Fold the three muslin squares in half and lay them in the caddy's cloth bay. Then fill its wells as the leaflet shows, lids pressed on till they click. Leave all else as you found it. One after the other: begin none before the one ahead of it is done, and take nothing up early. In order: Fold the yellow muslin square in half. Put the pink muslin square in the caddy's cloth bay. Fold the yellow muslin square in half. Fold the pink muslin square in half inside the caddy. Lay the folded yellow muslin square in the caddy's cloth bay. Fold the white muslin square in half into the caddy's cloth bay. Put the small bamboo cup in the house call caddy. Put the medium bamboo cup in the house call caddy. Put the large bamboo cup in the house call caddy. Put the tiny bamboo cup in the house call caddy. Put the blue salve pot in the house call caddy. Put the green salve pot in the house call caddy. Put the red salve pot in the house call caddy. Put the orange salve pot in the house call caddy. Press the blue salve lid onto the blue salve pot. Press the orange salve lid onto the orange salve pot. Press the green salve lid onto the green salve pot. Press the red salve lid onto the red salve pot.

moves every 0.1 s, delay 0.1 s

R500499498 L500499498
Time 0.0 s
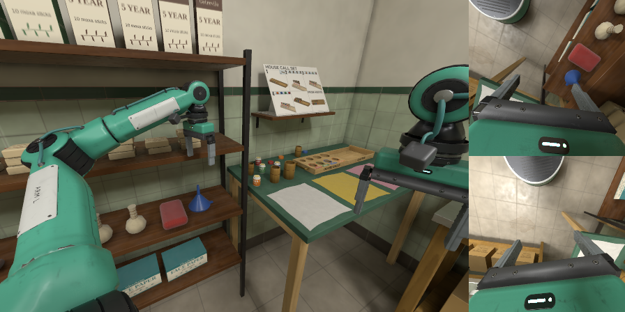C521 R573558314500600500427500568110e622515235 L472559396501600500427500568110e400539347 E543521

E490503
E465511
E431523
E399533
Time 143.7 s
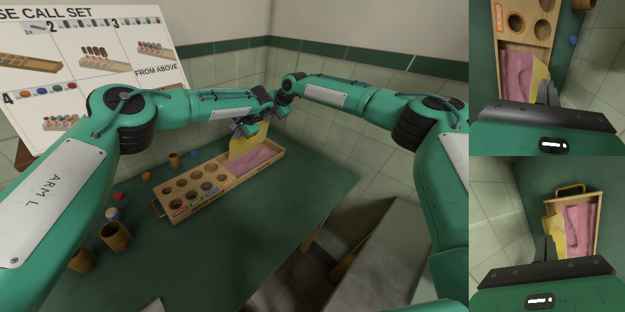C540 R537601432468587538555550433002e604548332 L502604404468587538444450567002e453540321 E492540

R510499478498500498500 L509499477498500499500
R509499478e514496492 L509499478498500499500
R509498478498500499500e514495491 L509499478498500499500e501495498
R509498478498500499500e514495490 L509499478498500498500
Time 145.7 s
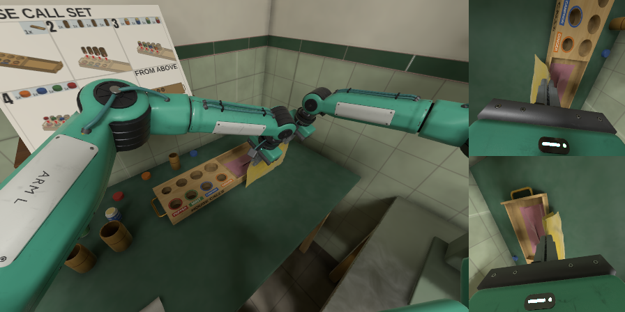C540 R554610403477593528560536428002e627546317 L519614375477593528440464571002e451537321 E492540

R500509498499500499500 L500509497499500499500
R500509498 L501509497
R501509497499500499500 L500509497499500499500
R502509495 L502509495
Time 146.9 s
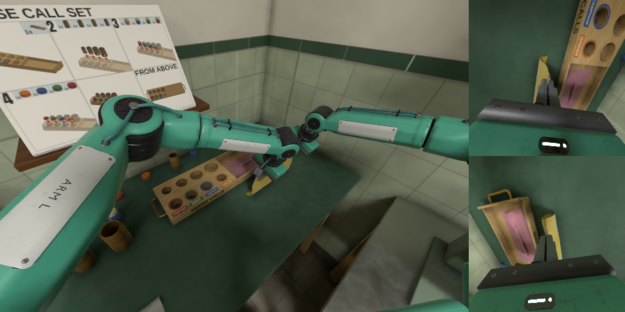C540 R560624396479594525560533427002e631551314 L525627369479594525440467573002e454545322 E492540

R508511488499500499500 L507511489499500499500
R508512488499500499500 L507511489499500498500
R508512489499500498500 L507511489
R508512488498500498500 L507511488498500499500
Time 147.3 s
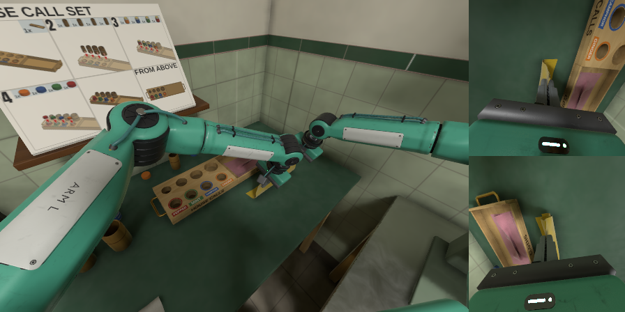C540 R563629392480595524561531427002e634551312 L528632364481595524439469573002e456547322 E492540

R508512488 L507511488498500499500
R508512489499500499500 L508511489
R508511489 L508512489499500499500e509508499
R508511488499500499500 L507511489499500499500e509507499
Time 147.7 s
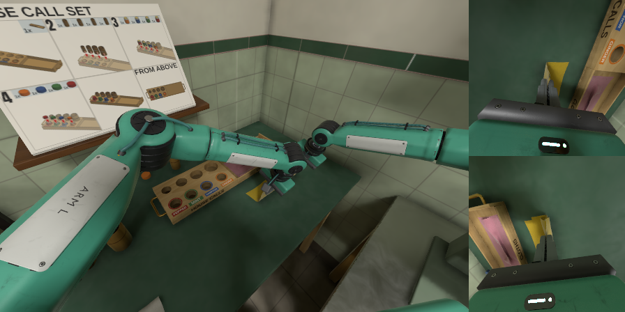C540 R567635387482596522561529426002e636553309 L532637360481596522439471574002e458551322 E492540

R508512488499500499500 L507511489499500499500
R508512488499500499500 L507512488499500499500e504517500
R507511489499500499500e502503498 L507511490499500499500e501522501
R504507492499500499500e501502499 L504506493e500517500
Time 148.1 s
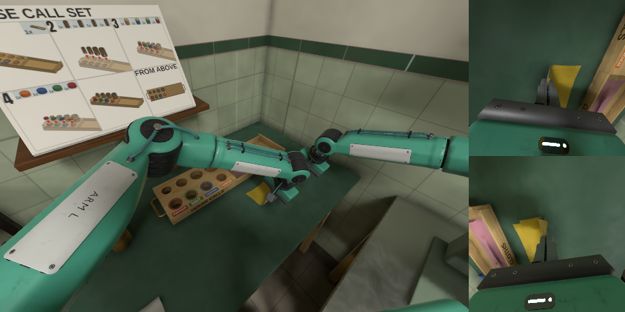C540 R571641383483596521561527426002e639556307 L535643356483596520438473574002e461555322 E492540

hold
hold
hold
hold
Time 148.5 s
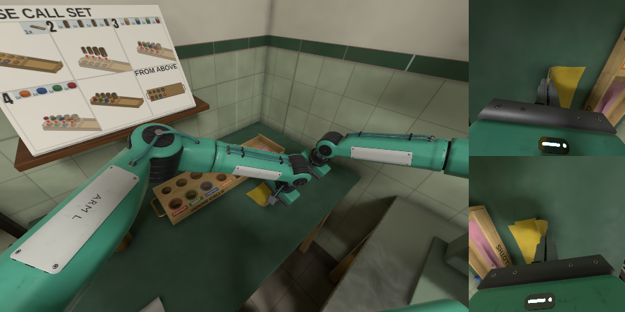C540 R571642382483597520562526426002e640556306 L536644355483596520438474574002e461559322 E492540

R499499499500500500523 L499499499500500500523
hold
hold
hold
hold
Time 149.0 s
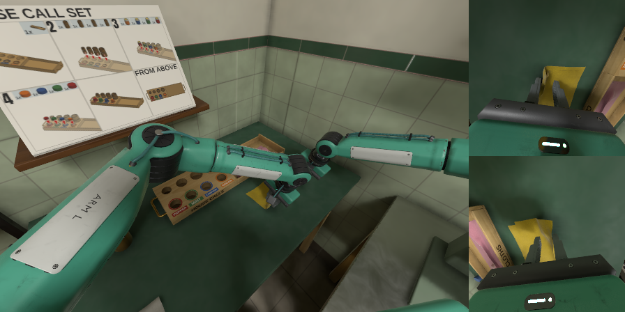C540 R571642382483597520562526426025e639556306 L536644355483597520438474574025e461559322 E492540

hold
R500492499 L500493499
R501485498 L500486498
R501482498 L500483497
R500483497 L500483497
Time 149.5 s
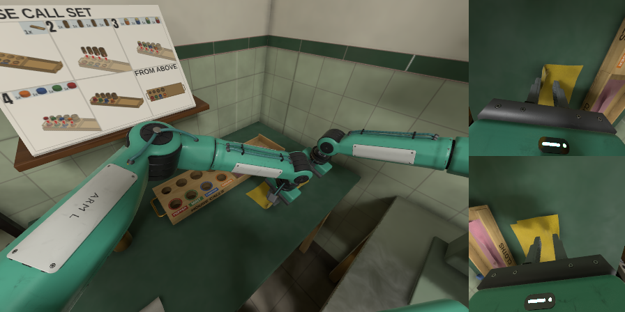C540 R572639381483597520562526426025e640555305 L536641355483596520438474574025e460558322 E492540

R500483498 L500483498
R498483499500500500515 L499483498500500499515
R488482506499500499500 L494481495499500499500
R476481514498500498500 L488479492498500499500e486485501
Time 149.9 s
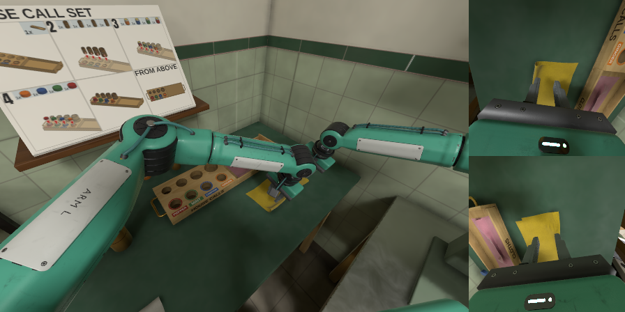C540 R571632382483597520561526426040e641553304 L536634354484597520438474574038e459554322 E492540

R469481519498500498500e473488529 L485479490498500498500e482484501
R469481519498500498500 L484479489498500498500e481489502
R470480519498500498500 L485478489498500498500e481491502
R471482518498500498500 L486478489497500498500e482491501
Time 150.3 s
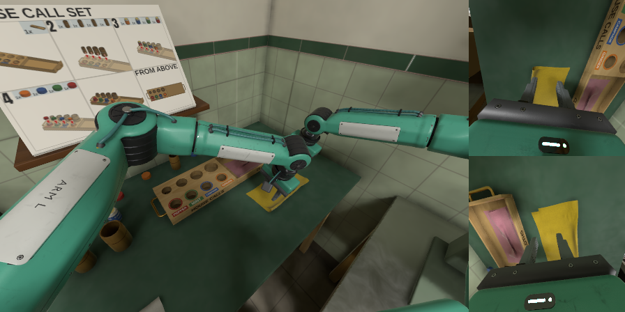C540 R560624389486598517562522425040e632549313 L531625350486598517438478575040e452548323 E492540

R471482519498500498500 L486478489497500498500e481490500
R472483517498500498500 L486480490e482490499
R481487510 L491487494499500499500
R493494503 L496495497
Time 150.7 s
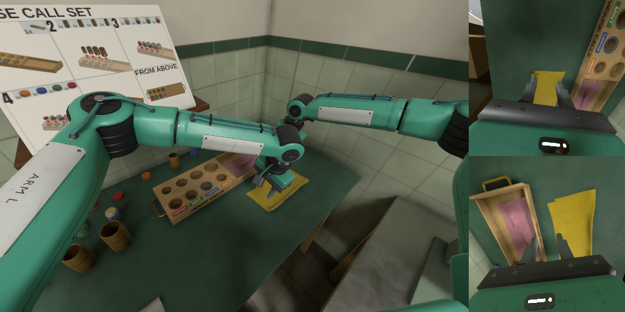C540 R548617397489598513563517424040e620545323 L525617346489598514437482576040e443543322 E492540

hold
hold
hold
hold
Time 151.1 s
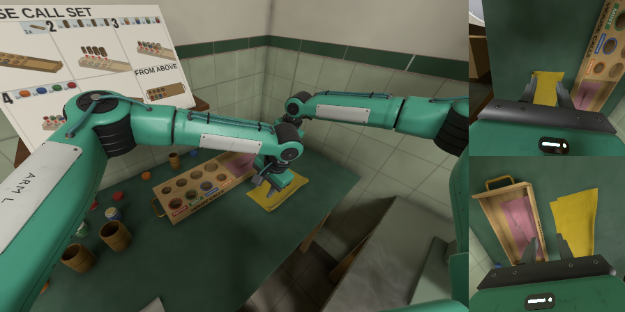C540 R548617397489598513563518424040e618545324 L525617346489598514437482576040e442542322 E492540

R498499499
L499499500
R499499499
hold
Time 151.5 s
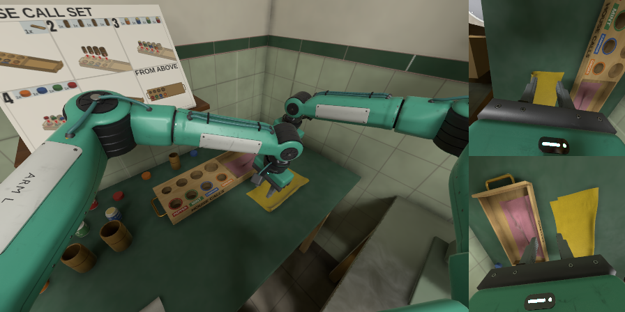C540 R547617398489598514563518424040e618545324 L525617346489598514437482576040e442542322 E492540

hold
R487504506498500498496
R476510513496500497500
R469513516495500496500
R470513516496500496500
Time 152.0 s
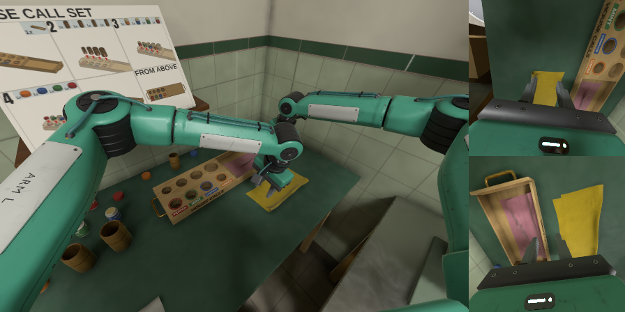C540 R543619401491599511563514424036e611546329 L525617347489598514437482576040e442542323 E492540

R471512515496500496500
R472511515496500496500
R471511515496500496500e450513517 L499499498
R472512515496500497500e451513513
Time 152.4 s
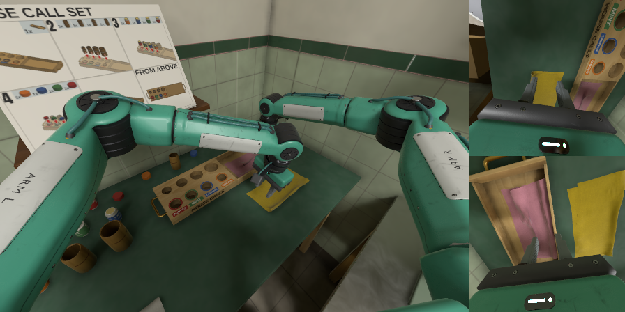C540 R531625407497600504564505423036e593550337 L525617346489598514437482576040e442542322 E492540

R482513510498500498500
R491514505
R497514502
R498514502
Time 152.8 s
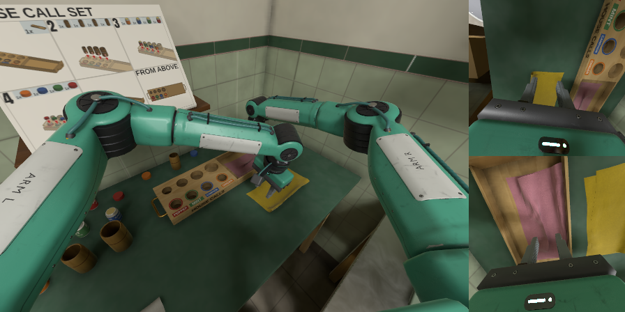C540 R523631412500600499564500423036e580555340 L525617346489598514437482576040e443543322 E492540

R497515502
R496514502
R497508500
hold
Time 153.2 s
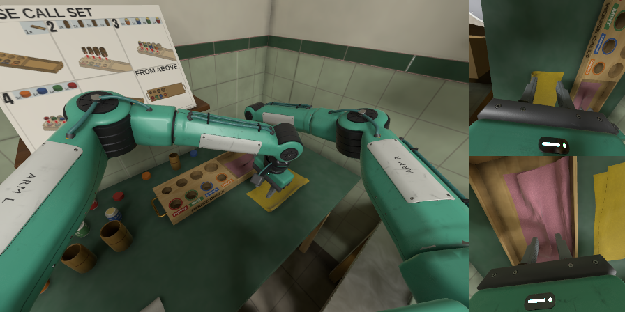C540 R522638413499600500564500423036e577559341 L525617346489598514437482576040e442543322 E492540

hold
R500498499
hold
R499501499
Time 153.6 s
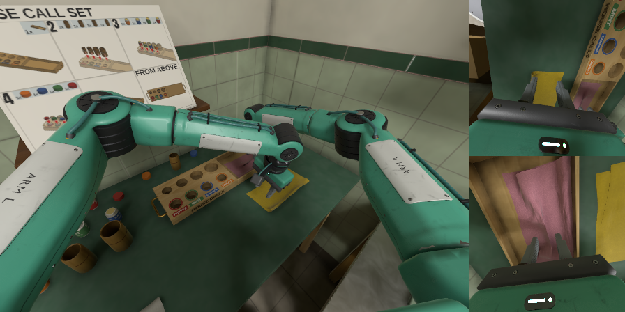C540 R522638414499600500564500423036e577560341 L525617346489598514437482576040e442543322 E492540

R499505499
R499508499
R499509499
R499508499
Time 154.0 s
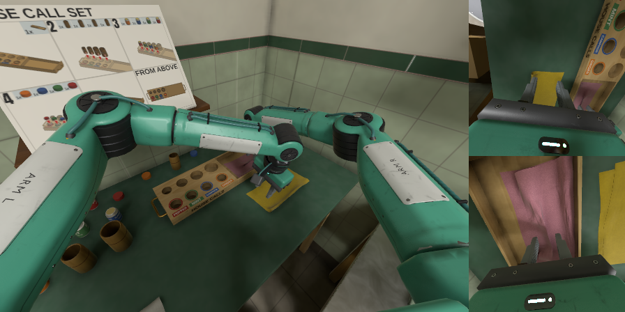C540 R522641414499600500564500423036e576561341 L525617346489598514437482576040e442543322 E492540

R499505499
R499502498
R499502498
Re494502501
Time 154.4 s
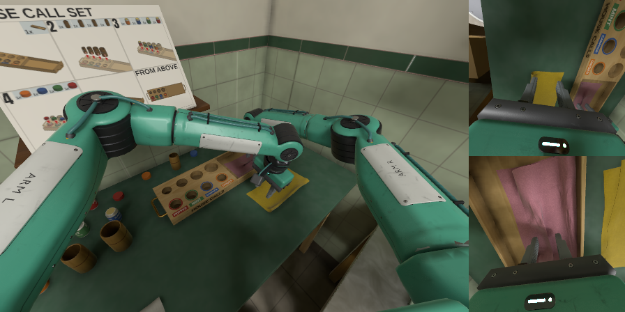C540 R522644414499600500564500423036e576563341 L525617346489598514437482576040e442543322 E492540

hold
hold
hold
hold
hold
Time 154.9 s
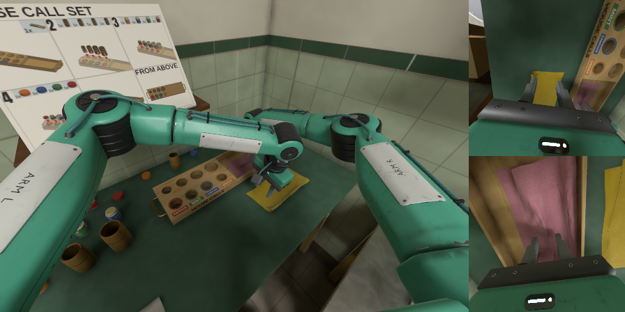C540 R521644414499600500564500423036e575562341 L525616346489598514437482576040e442542322 E492540

hold
R501499498
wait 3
R499500499
hold
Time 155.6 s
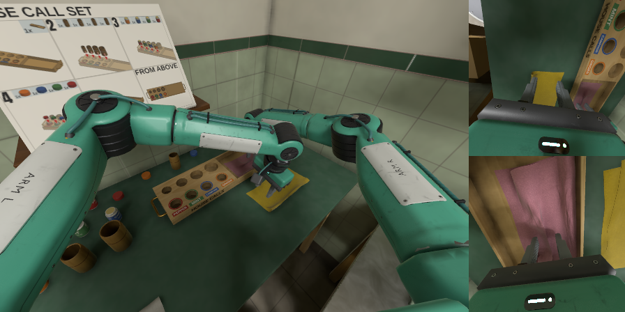C540 R522644414499600500564500423036e576562341 L525616346489598514437482576040e442542322 E492540

R499500499
hold
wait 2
R500500498
hold
